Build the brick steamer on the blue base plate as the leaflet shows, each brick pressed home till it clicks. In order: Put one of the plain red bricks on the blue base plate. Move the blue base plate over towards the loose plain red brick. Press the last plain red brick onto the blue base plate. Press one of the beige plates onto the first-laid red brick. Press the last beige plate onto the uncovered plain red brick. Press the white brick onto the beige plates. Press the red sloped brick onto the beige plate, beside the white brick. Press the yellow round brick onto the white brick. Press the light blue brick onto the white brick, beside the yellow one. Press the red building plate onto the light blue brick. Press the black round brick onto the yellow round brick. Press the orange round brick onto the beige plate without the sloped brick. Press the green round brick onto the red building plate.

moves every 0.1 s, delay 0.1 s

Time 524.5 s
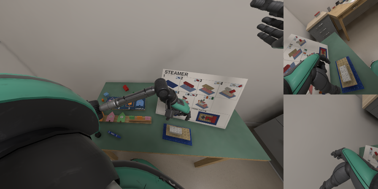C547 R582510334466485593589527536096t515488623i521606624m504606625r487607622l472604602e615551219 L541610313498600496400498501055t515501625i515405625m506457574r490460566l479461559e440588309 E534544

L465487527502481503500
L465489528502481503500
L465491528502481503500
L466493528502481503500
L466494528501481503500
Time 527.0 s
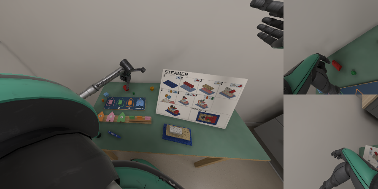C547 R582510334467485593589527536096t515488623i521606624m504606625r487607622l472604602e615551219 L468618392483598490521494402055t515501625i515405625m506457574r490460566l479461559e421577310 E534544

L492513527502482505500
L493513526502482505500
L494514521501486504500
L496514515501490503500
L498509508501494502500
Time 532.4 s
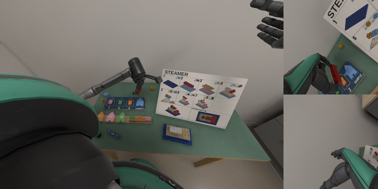C547 R582510334467485593589527536096t515488623i521606624m504606625r487607622l472604602e615551219 L495599357473596502466493406040t515493625i515420625m507455563r490458556l478458551e420576310 E534544

L533498467501519502500
L535501468502519502500t500476497r500499500e518506505
L535504469503518502500
L536508469503518503500
L537511470504519503500
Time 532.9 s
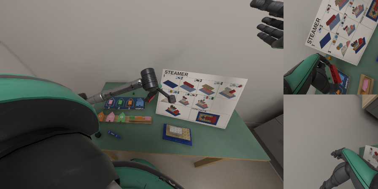C547 R582510334467485593589527536096t515488623i521606624m504606625r487607622l472604602e615551219 L513600340472595516437494423040t514493624i515420625m507455563r490457556l478458550e429580313 E534544

L538513471505519502500
L537515472505518501500
L534515474505518501500
L531515476504519500500
L528513479503519499500
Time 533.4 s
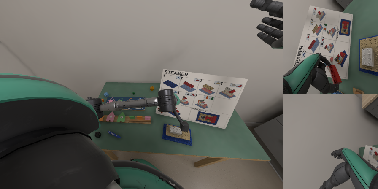C547 R582510334467485593589527536096t515488623i521606624m504606625r487607622l472604602e615551219 L532607326476591534414497449040t514493624i515420625m507455563r490457556l478458550e441586312 E534544

L525512480503519499500
L522511483503519499500
L519509485502518499500e502498503
L511505491500511499500e500497504
L503502497
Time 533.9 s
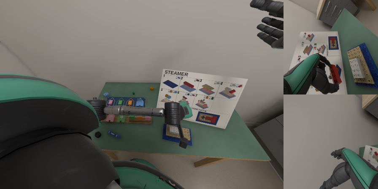C547 R582510334467485593589527536096t515488623i521606624m504606625r487607622l472604602e615551219 L545613317490589545402499480040t514493624i515420625m507455563r490457556l478458550e445587311 E534544

hold
hold
hold
hold
L506503495501508500500
L512506489501516499500
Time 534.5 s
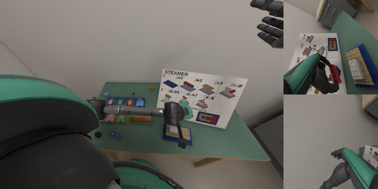C547 R582510334467485593589527536096t515488623i521606624m504606625r487607622l472604602e615551219 L545613317491589544402500481040t514493624i515420625m507455563r490457556l478458550e445587312 E534544

L514507488500519499500
L512506489500519499500
L510505490500519499500
L509505491499520499500
L508504492498520500500
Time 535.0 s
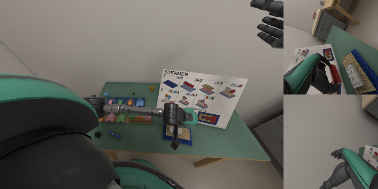C547 R582510334467485593589527536096t515488623i521606624m504606625r487607622l472604602e615551219 L552616311507589546401501513040t514493624i515420625m507455563r490457556l478458550e444584314 E534544

L507504493498519500500
L506503494498519500500
L505503494498519500500
L504502495498519500500
L503502495498519501500
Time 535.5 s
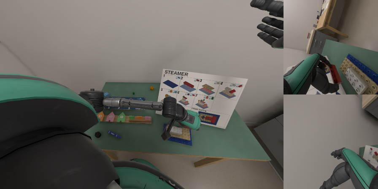C547 R582510334467485593589527536096t515488623i521606624m504606625r487607622l472604602e615551219 L556619307522590538412501547040t514493624i515420625m507455563r490457556l478458550e443579319 E534544

L503501496498519501500
L502502497498519501500
L502501497498519502500
L501501497498519502500
L500500497498520502500
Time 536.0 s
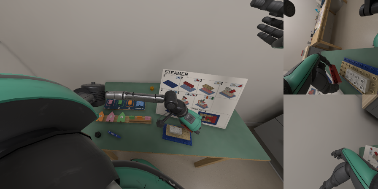C547 R582510334467485593589527536096t515488623i521606624m504606625r487607622l472604602e615551219 L558620304531591526434501575040t514493624i515420625m507455563r490457556l478458550e446574323 E534544

L500500498498519502500
L500500498499519503500
L500500498499519503500
L500500498499519503500
L500500498499519503500
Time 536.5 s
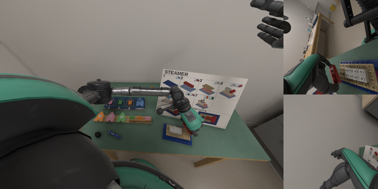C547 R582510334467485593589527536096t515488623i521606624m504606625r487607622l472604602e615551219 L558620303534593512464501593040t514493624i515420625m507455563r490457556l478458550e453572325 E534544

L500501498500519503500
L500502499500519503500
L500503499500519504500
L500503498500519504500
L500505498500518503500e522494499
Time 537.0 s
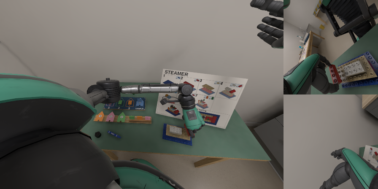C547 R582510334467485593589527536096t515488623i521606624m504606625r487607622l472604602e615551219 L558621301530595500499500600040t514493624i515420625m507455563r490457556l478458550e464571325 E534544

L500507498501516502500
L500511499501511502500
L499513499501506501500
L499509500
L500503500500500500500
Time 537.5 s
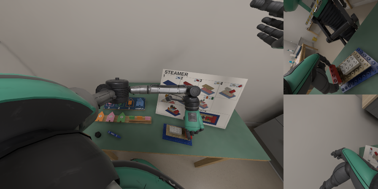C547 R582510334467485593589527536096t515488623i521606624m504606625r487607622l472604602e615551219 L558626300526596494523500597040t514493624i515420625m507455563r490457556l478458550e473570323 E534544

hold
hold
L500502500500501500500t502476498
L499505501500502500500
L499506501
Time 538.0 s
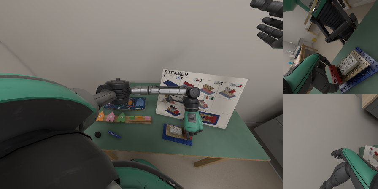C547 R582510334467485593589527536096t515488623i521606624m504606625r487607622l472604602e615551219 L558628301526596494524500597040t514493624i515420625m507455563r490457556l478458550e473571323 E534544

L500505500
L500503500
L500501501
L499501500
hold
L499501498
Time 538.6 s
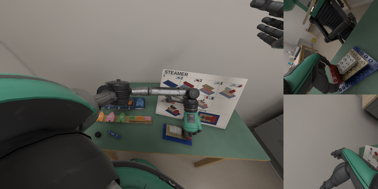C547 R582510334467485593589527536096t515488623i521606624m504606625r487607622l472604602e615551219 L558629301526596494525500597040t514493625i514420625m507455563r490457556l478458550e474571323 E534544

L500500498
L501500499
L502501500
L501502501
hold
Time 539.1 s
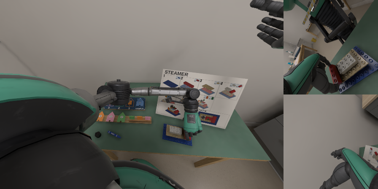C547 R582510334467485593589527536096t515488623i521606624m504606625r487607622l472604602e615551219 L558629300526596493525500597040t515493625i514420625m507455563r490457556l478458550e474571322 E534544

L499501501
L499500500t501482499i502518497
Lt501494500i501506500
Lt500501500i500499500
Lt500501500i500499500
Lt500501500i500498500
Lt500502500i500498500
Lt500505500i500493500m500501502r500501501l500501501
Lt500506500i500491500m500501505r500500503l501503503
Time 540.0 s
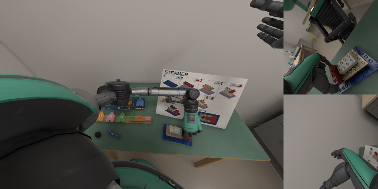C547 R582510334467485593589527536096t515488623i521606624m504606625r487607622l472604602e615551219 L558629301526596494525500597045t514496624i514417625m507455563r490457556l478458550e474571322 E534544

Lt501502500m500500506r500501504l500501504
Lt501499500i501497500m500500506r500503505l500501503
L500498500500500501500t501497500m500500506r500502506l501501505
L501493500501500504500t500498500m500501505l501501504
L501488499502500507500r500499503l501500504
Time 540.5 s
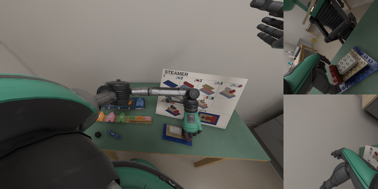C547 R582510334467485593589527536096t515488623i521606624m504606625r487607622l472604602e615551219 L558629301525597493525500597051t515499624i515409626m507456571r490460562l478461555e474571322 E534544

L500486494502500508500r500500502l500500502
L499488488502500509500
L498494478502500509500
L496501473502500508500
L497506481502500505500
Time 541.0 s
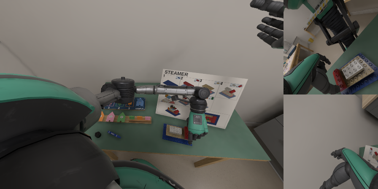C547 R582510334467485593589527536096t515488623i521606624m504606625r487607622l472604602e615551219 L557624296511599497525500597050t515498624i515409626m507456574r490460566l479461559e480568322 E534544

L499506493
L499507499
L499508501
L499510501t500498500
L500512501
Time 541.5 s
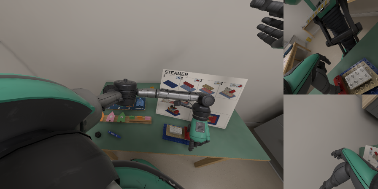C547 R582510334467485593589527536096t515488623i521606624m504606625r487607622l472604602e615552219 L556626291507600500525498597052t515500624i515409626m507456574r490460566l479461559e481570321 E534544

L500514501t501496501
L499516502t501494501
L498519502e502504497
L498521503t500492501
L499520504t500492501
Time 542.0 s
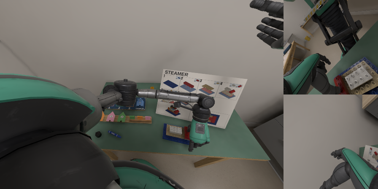C547 R582510334467485593589527536096t515488623i521606624m504606625r487607622l472604602e616552219 L557628291508600503525495597054t515502624i515409626m507456574r490460566l479461559e482569322 E534544

L499517504t500491501
L499503504t500490501
L499489504t500490501
L501487502t502491501
L500492500t501500500
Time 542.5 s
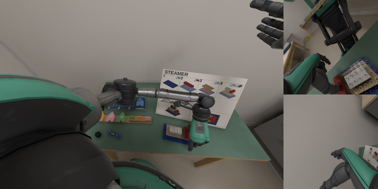C547 R582510334467485593589527536096t515488623i521606624m504606625r487607622l472604602e615551218 L556626291507600502525496597046t515494625i515409626m507456574r490460566l479461559e481569321 E534544

Lt500505500
hold
hold
L500500500
L499495500499499499500t500496500i500505500
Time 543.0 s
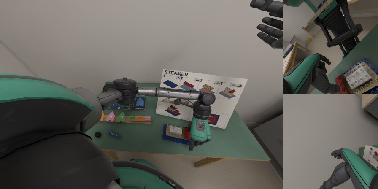C547 R582510334467485593589527536096t515488623i521606624m504606625r487607622l472604602e615551219 L556624291507600499525499597049t515497625i515409626m507456574r490460566l479461559e481569321 E534544

L498485500500498497500t500490500i500510500
L495484500501494494500t500490500i500511500
L492491500501490491500t500495500i500499500
L489501501501487488500t500496500i500506500r500500499
L488506501502485487500t500501500i500503500r500499500
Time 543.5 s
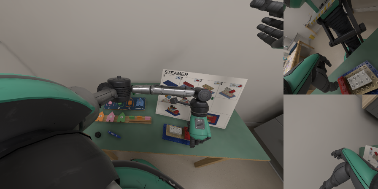C547 R582510334467485593589527536096t515488623i521606624m504606625r487607622l472604602e615552219 L554619291515599500516497599035t515488625i515418626m507456574r490460566l479461559e473569324 E534544

L487507502502485488500t500498500r500500501
L486506504503484489500t500497499i500504499r500500501e458501502
L485503507504483491500t501487498i501512498m500500498r500500498l500499498
L484499511504482494500t500500499i500501500m500500501r500500499l501500500
L483496515503481497500t500502501i500496501m500500501
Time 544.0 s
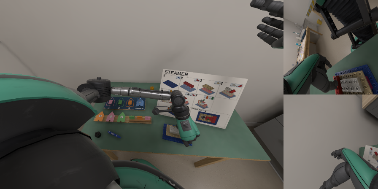C547 R582510334466485593589527536096t515488623i521606624m504606625r487607622l472604602e615551219 L548621294533593513486491599026t515482624i515426625m507456573r490460566l478461559e450570326 E534544

L482493518502481499500t499505501r500500501l500500501
L482490520501481501500
L482488523501481503500
L482486525500481505500
L482485526498481506500
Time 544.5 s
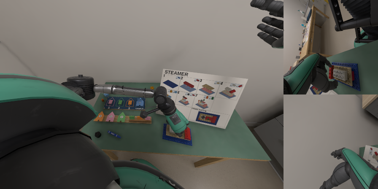C547 R582510334466485593589527536096t515488623i521606624m504606625r487607622l472604602e615551219 L539617304527592527453488587030t515484625i515422626m507456574r490460566l478461559e434565325 E534544

L482483527497482506500
L481482528496482507500
L482481529494482507500
L482481529493483507500
L482480530493483507500
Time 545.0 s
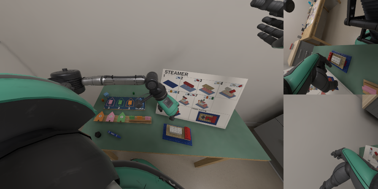C547 R582510334467485593589527536096t515488623i521606624m504606625r487607622l472604602e615551219 L528608319507596527427486567030t515484625i515422626m507456574r490460566l478461559e426558325 E534544

L482480531493483507500
L483481531492483506500
L483482531491483505500
L483484530491483504500
L484486531491483504500
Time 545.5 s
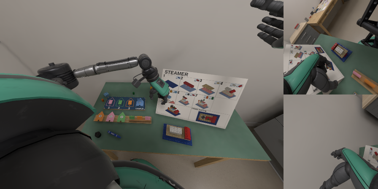C547 R582510334467485593589527536096t515488623i521606624m504606625r487607622l472604602e615551219 L518598335489599511411486543030t515484625i515422626m507456574r490460566l478461559e421551325 E534544

L486488531491483503500e498491501
L487489531492483502500
L487491530492483502500
L488494530492483501500
L489496530492482500500
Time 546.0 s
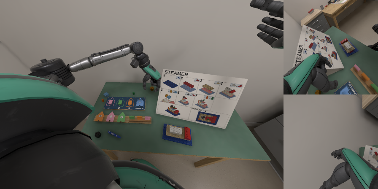C547 R582510334467485593589527536096t515488623i521606624m504606625r487607622l472604602e615551219 L510592350484598490402486516030t515484625i515422626m507456574r490460566l478461559e420548325 E534544

L490499529492482500500
L492502529493482499500
L493503529494482498500
L494506529494482497500
L496508528494481497500
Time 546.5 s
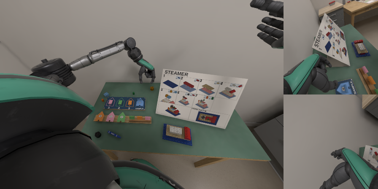C547 R582510334467485593589527536096t515488623i521606624m504606625r487607622l472604602e615551219 L505592366492596472402488485030t515484625i515422626m507456574r490460566l478461559e420548325 E534544

L497511527495481497500
L498514526496481496500
L500517526497481496500
L502519526498481496500
L504522525498481496500
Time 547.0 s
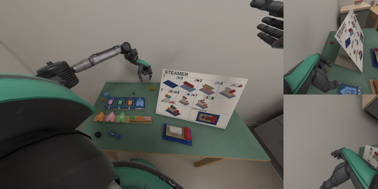C547 R582510334467485593589527536096t515488623i521606624m504606625r487607622l472604602e615551219 L505598380511592463412491453030t515484625i515422626m507456574r490460566l478461559e422551326 E534544

L505525524499481496500
L506527524500481496500
L507529523500481495500e508509501
L507531523501481496500
L508532523501481496500
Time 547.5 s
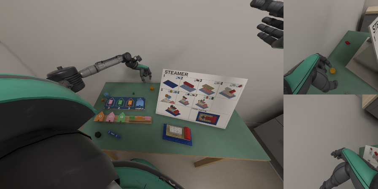C547 R582510334467485593589527536096t515488623i521606624m504606625r487607622l472604602e615551219 L509611393531589467433495426030t515484625i515422626m507456574r490460566l478461559e426556326 E534544

L507533519501483496500
L505531513501488497500
L503523507501493499500
L502511503
hold
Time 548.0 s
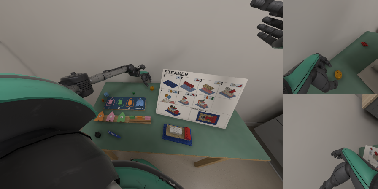C547 R582510334467485593589527536096t515488623i521606624m504606625r487607622l472604602e615551219 L512627403543587476454499411030t515484625i515422626m507456574r490460566l478461559e433563326 E534544

hold
hold
L507505498501504500500
L513511496501509500500
L515516496501510500500
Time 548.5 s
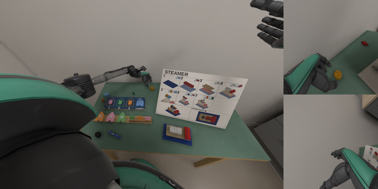C547 R582510334467485593589527536096t515488623i521606624m504606625r487607622l472604602e615551219 L514629402542587476451500413030t515484625i515422626m507456574r490460566l478461559e435564326 E534544

L512518497501508500500
L507516498
L502512499500501500500
L500506500
hold
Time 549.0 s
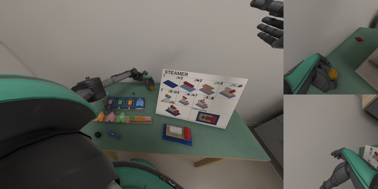C547 R582510334467485593589527536096t515488623i521606624m504606625r487607622l472604602e615551219 L518637401540588473443500418030t515484625i515422626m507456574r490460566l478461559e445569326 E534544

hold
Lt500495500i499503500
Lt500493500i499506500
Li500506500
Lt500495500i500507500
Lt500496500i500507500
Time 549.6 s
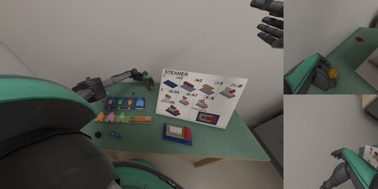C547 R582510334467485593589527536096t515488623i521606624m504606625r487607622l472604602e615551219 L518638401540588473443500418021t515478625i515427626m507456574r490460566l478461559e445569326 E534544

Lt500496500i500507500
Lt500498500
Lt501492498i502509497m500500499r500500499
Lt502483495i503517494m500500497r500500497l501500497
Lt502476492i503523492
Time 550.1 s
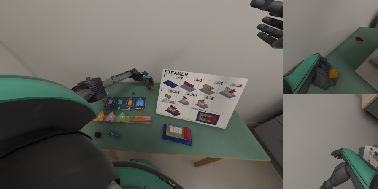C547 R582510334467485593589527536096t515488623i521606624m504606625r487607622l472604602e615551219 L518638401540588473443500418016t515476625i515434625m507456574r490460565l478461559e445569326 E534544

Li503521493m500500497r500500497
Li504522493m500500497r500500497l501500498
Lm500500497l501499498
Lt502478494i503523492m500500497r500500497l500500498
Lm500500497l500500498
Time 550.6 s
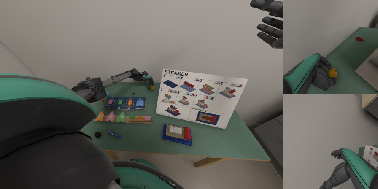C547 R582510334467485593589527536096t515488623i521606624m504606625r487607622l472604602e615551219 L518638401540588473443500418014t515473624i517433626m507456569r490460561l479460555e445569326 E534544

L500498499m500500497r500499497l500500498
L500493499
L499486498500501500500t503478493m500500497r500499498l500499498
L495476491499504498500
L491469482499508496500m500499498r499499498l500499499
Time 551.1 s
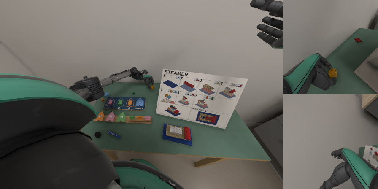C547 R582510334467485593589527536096t515488623i521606624m504606625r487607622l472604602e615551219 L518633400540588472442500418014t515474624i516433626m507456564r490459557l479460552e443568326 E534544

L487466472498512494500e463488495
L484467465497514493500e462487492
L483468461496516493500e465488490
L484470459496517494500e470488490
L486473457496518495500
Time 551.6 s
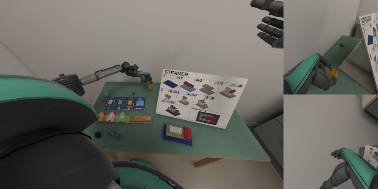C547 R582510334466485593589527536096t515488623i521606624m504606625r487607622l472604602e615551219 L511616383541582460425504434014t515474624i516433626m507455563r490458556l478459551e424562323 E534544

L488476454497518497500
L491482451499518500500
L495488450501518503500
L501496451504517506500
L507504453507515507500
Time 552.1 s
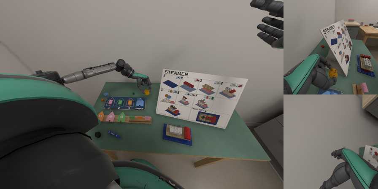C547 R582510334467485593589527536096t515488623i521606624m504606625r487607622l472604602e615551219 L505607358525582449408504460014t515474624i516433626m507455563r490458556l478459551e412555318 E534544

L515509453507510507500
L521510452506505506500
L526509454505500504500
L530508456503495502500
L534508458501491500500
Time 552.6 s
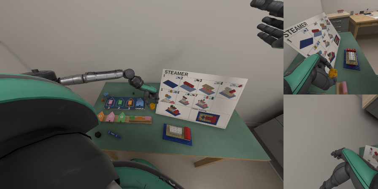C547 R582510334467485593589527536096t515488623i521606624m504606625r487607622l472604602e615551219 L515612333511590457405497470014t515474624i516433626m507455563r490458556l478459551e409553316 E534544

L535507460499489499500e511512504
L536507462498487498500t504478493r500499500l500499500
L536507464498486497500
L532510469499487497500
L525514476499489498500
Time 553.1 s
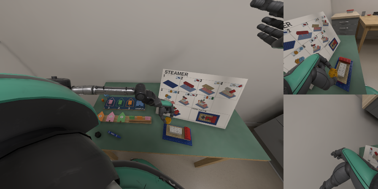C547 R582510334467485593589527536096t515488623i521606624m504606625r487607622l472604602e615551219 L534616313523588458413499451014t517474624i516433626m507455563r490457556l478458551e416562318 E534544

L514516486500493499500
L505515495500497499500
L501509499
hold
Lt501479493
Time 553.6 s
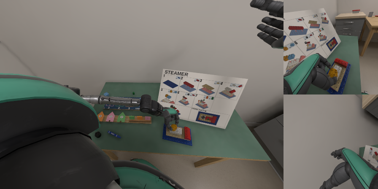C547 R582510334467485593589527536096t515488623i521606624m504606625r487607622l472604602e615551219 L539622307528587460418500443014t517474624i516433626m507455563r490457556l478458551e421571315 E534544

hold
L500500501
L500501501500503500500
L500502501500507500500
L500502501500507500500
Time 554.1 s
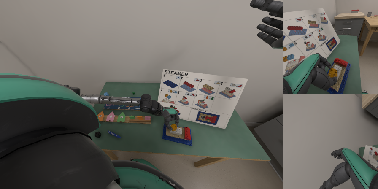C547 R582510334467485593589527536096t515488623i521606624m504606625r487607622l472604602e615551219 L539623308526587459416500446014t517474624i516433626m507455563r490457556l478458551e421571316 E534544

L500502500500504500500
L500503500500502500500
L500504500
hold
L499501501
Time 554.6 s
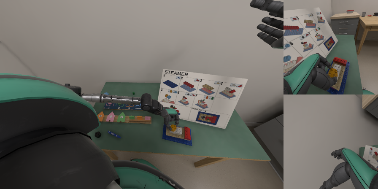C547 R582510334467485593589527536096t515488623i521606624m504606625r487607622l472604602e615551219 L539625308524587457413500451014t517474624i516433625m507455563r490457556l478458551e422570317 E534544

L499501500
L498501499t500479494
L499500498
L501500498
L502501499
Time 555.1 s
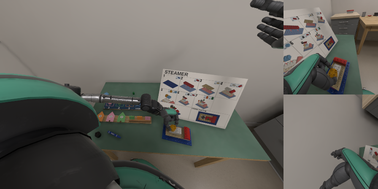C547 R582510334467485593589527536096t515488623i521606624m504606625r487607622l472604602e615551219 L539625308524587458413500451014t516474624i516434625m507455563r490457556l478458551e422570316 E534544

L502501500
L500504501
L499507501
L499510500
L499511500
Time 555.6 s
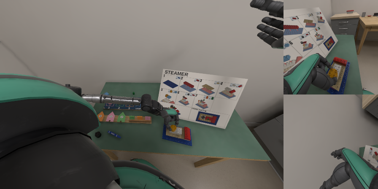C547 R582510334467485593589527536096t515488623i521606624m504606625r487607622l472604602e615551219 L540625308524587458413501451015t517475624i516434625m507455563r490457556l478458551e422571317 E534544

L499509500
L499508500
L499504500
L499500500t499483495i501516495
L499499500t500494499i501506499
